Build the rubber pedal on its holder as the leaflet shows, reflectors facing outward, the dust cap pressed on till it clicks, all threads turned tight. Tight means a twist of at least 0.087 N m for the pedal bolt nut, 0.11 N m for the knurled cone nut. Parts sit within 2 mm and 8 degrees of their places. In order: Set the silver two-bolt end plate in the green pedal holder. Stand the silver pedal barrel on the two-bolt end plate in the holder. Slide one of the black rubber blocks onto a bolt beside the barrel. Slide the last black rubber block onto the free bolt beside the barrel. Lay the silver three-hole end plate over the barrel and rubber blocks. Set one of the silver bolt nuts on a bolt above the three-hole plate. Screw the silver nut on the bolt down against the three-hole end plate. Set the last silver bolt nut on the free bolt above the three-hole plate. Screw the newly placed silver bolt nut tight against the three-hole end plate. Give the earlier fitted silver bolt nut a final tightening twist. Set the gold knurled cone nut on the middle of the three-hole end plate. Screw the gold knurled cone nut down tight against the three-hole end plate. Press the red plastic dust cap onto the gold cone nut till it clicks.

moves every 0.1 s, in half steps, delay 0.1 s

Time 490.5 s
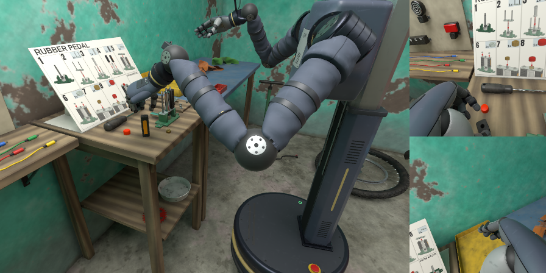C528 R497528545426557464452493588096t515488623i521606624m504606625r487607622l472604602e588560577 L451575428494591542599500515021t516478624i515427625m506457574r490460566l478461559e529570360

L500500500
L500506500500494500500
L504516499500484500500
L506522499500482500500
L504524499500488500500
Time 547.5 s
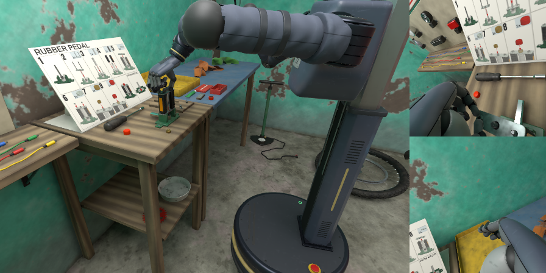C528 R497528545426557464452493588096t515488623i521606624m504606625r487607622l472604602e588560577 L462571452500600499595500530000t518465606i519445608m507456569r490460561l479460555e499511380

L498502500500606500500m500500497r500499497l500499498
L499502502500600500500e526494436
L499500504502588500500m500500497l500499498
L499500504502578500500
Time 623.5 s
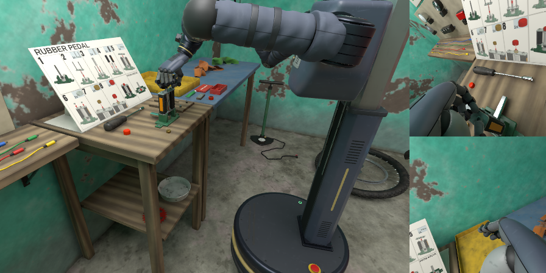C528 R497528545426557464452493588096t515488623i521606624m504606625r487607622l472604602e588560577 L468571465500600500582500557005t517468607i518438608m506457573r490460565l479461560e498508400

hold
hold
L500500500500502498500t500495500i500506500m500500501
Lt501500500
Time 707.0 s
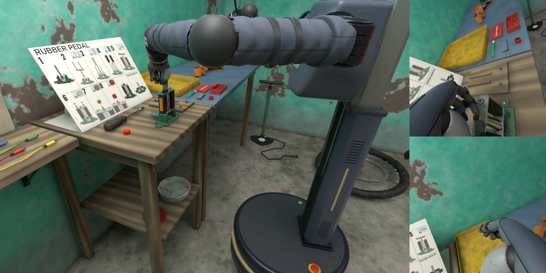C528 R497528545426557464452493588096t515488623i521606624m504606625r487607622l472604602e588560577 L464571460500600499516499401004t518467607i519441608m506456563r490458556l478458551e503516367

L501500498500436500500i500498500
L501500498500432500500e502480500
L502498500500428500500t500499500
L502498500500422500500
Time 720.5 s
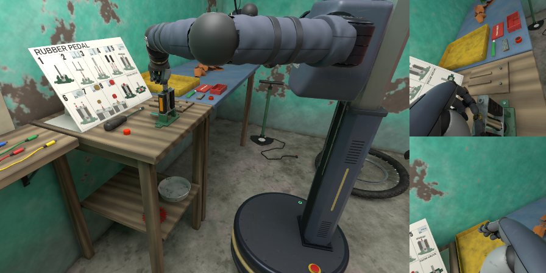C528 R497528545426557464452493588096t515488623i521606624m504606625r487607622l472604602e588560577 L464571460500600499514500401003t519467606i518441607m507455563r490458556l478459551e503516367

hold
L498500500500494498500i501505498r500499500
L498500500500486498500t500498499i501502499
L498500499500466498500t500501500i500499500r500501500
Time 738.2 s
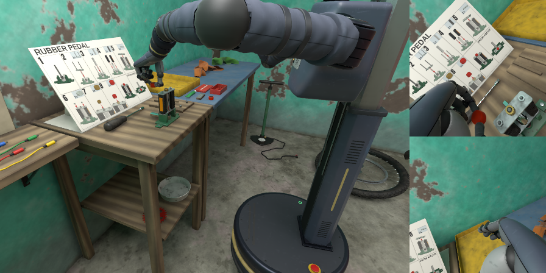C528 R497528545426557464452493588096t515488623i521606624m504606625r487607622l472604602e588560577 L457563452500600499579500439009t517470607i518437608m506455563r490457556l478458551e506507363

L532514529
L511530510500498498500
L502524500
L500508498
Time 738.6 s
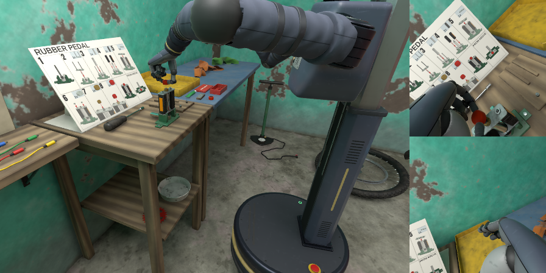C528 R497528545426557464452493588096t515488623i521606624m504606625r487607622l472604602e588560577 L465565459500600499584499445009t517470607i518437608m506455563r490457556l478458551e504507368

hold
hold
L500504500501500504500
L500508498501498506500e501498496
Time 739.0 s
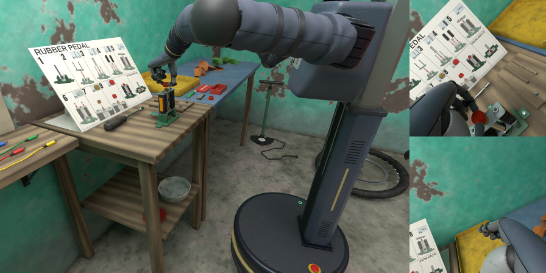C528 R497528545426557464452493588096t515488623i521606624m504606625r487607622l472604602e588560577 L465566459501600499584499445009t517470607i518437608m506455563r490457556l478458551e504507368

L501510498
L502508500
L500510500
L498508500
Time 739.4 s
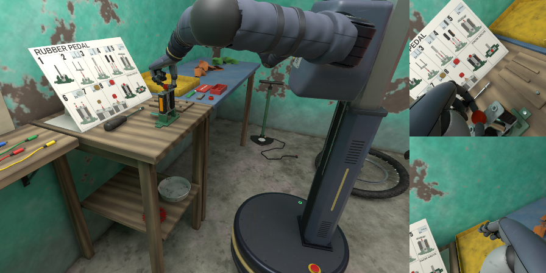C528 R497528545426557464452493588096t515488623i521606624m504606625r487607622l472604602e588560577 L465568459498600499584501446009t517470607i518437608m506455563r490457556l478458551e504508367

L500506500
L502506500
hold
L500502500
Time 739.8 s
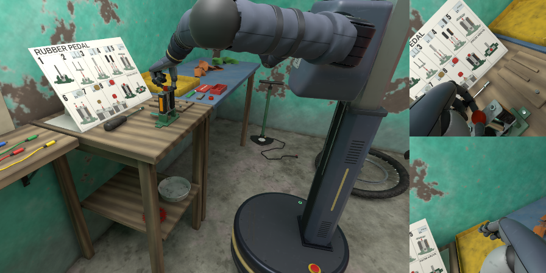C528 R497528545426557464452493588096t515488623i521606624m504606625r487607622l472604602e588560577 L465570459498600499584501446009t517470607i518437608m506455563r490457556l478458551e504508367

hold
hold
L500504500
L500506500500500502500
L500508500
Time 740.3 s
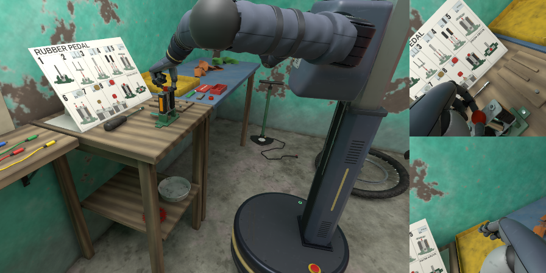C528 R497528545426557464452493588096t515488623i521606624m504606625r487607622l472604602e588560577 L465570459498600500584502446009t517470607i518437608m506455563r490457556l478458551e503509367

L500512500
L500514500
Lt501486493i503516490
hold
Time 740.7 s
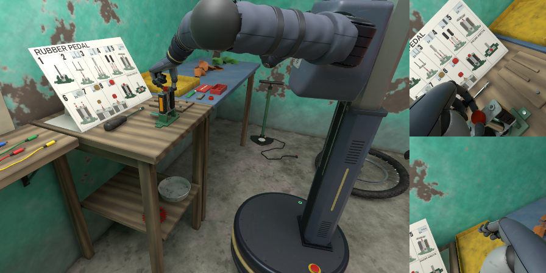C528 R497528545426557464452493588096t515488623i521606624m504606625r487607622l472604602e588560577 L465570459497600500584503446009t517470606i518437608m506455563r490457556l478458551e503509367

L500512500498500499500
hold
L500512500
hold
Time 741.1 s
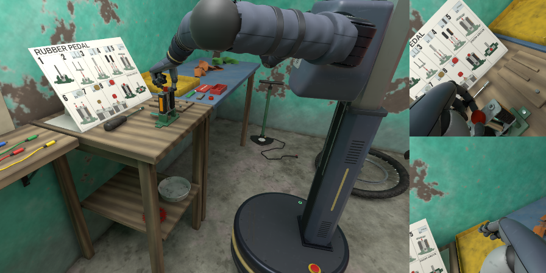C528 R497528545426557464452493588096t515488623i521606624m504606625r487607622l472604602e588560577 L465571459497600500584503446009t517470606i518437608m506455563r490457556l478458551e503509368

hold
L500508500
L500502500
L500500500
L500496500
L500494500
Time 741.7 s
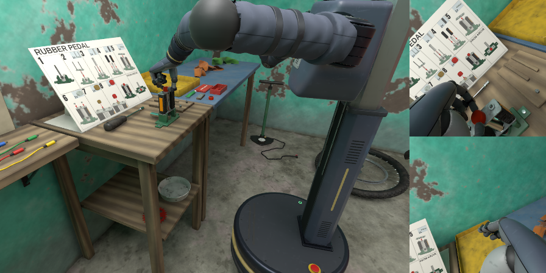C528 R497528545426557464452493588096t515488623i521606624m504606625r487607622l472604602e588560577 L465570459497600499584502446009t517470606i518437608m506455563r490457556l478458551e503509368

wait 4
Lt500493497i501509496
Lt500500499i500501500
Lt500502500i500498500
Lt500503501i500497500
Lt500504501i500496499
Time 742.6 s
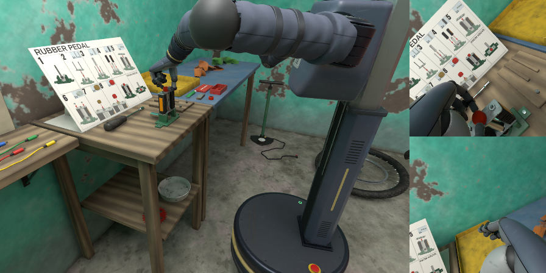C528 R497528545426557464452493588096t515488623i521606624m504606625r487607622l472604602e588560577 L465570459497600499584502446011t517472607i518436609m506455563r490457556l478458551e503509368

Lt500504500
Lt500501499i500497500m500501505r500500503l501502503
Lm500502507r500501504l500501503
L502492500m500501507r500502507l500501504
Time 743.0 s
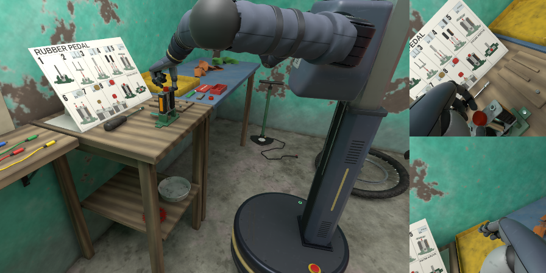C528 R497528545426557464452493588096t515488623i521606624m504606625r487607622l472604602e588560577 L465570459497600499584502446016t517475607i518432608m506456566r490458558l478459552e503509368

L500474500m500500506r500501504l500501502
L504458499r500500503l501502504
L511450495r500500502e508472490
L524448488m500500501r500500502e512468483
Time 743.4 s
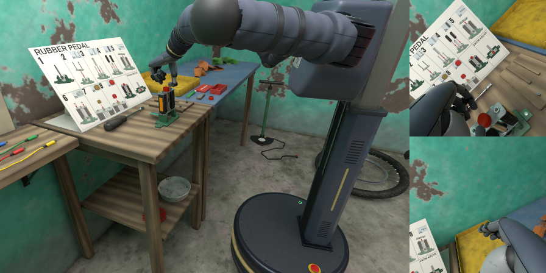C528 R497528545426557464452493588096t515488623i521606624m504606625r487607622l472604602e588560577 L465565459497600499584502446015t517475607i518431608m506457573r490459563l478461556e504506367

L540450478r500500502l500500502e518472471
L553456471e522476464
L558458467r500501501e524478463
L551462471e522482470
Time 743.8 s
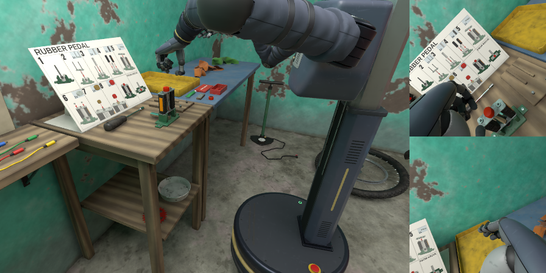C528 R497528545426557464452493588096t515488623i521606624m504606625r487607622l472604602e588560577 L475553454497600499584502446015t517475607i518431608m506457574r490459565l478461559e509499359

L540472478e519484475
L526484488
L511494495
hold
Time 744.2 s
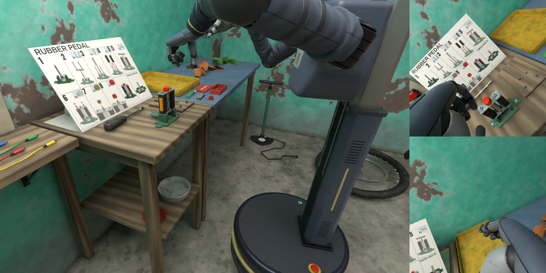C528 R497528545426557464452493588096t515488623i521606624m504606625r487607622l472604602e588560577 L482547450497600499584502446015t517475607i518431608m506457574r490460566l478461559e512497356

hold
hold
hold
hold
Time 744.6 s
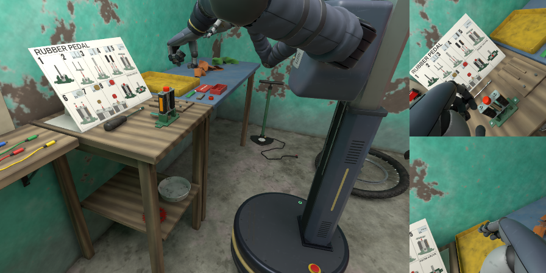C528 R497528545426557464452493588096t515488623i521606624m504606625r487607622l472604602e588560577 L482547450497600499584502446015t517475607i518431608m506457574r490460566l478461559e512497355

hold
hold
hold
hold
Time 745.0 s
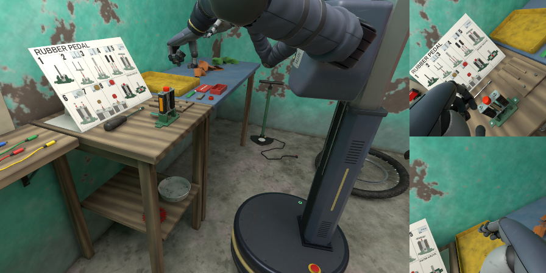C528 R497528545426557464452493588096t515488623i521606624m504606625r487607622l472604602e588560577 L482547450497600499584502446015t517475607i518431608m506457574r490460566l478461559e512497356

hold
hold
hold
hold
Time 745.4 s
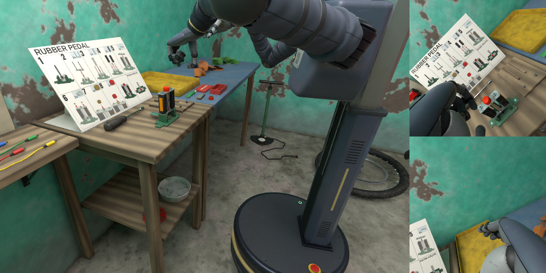C528 R497528545426557464452493588096t515488623i521606624m504606625r487607622l472604602e588560577 L482547450497600499584502446015t517475607i518431608m506457574r490460566l478461559e512497356

done
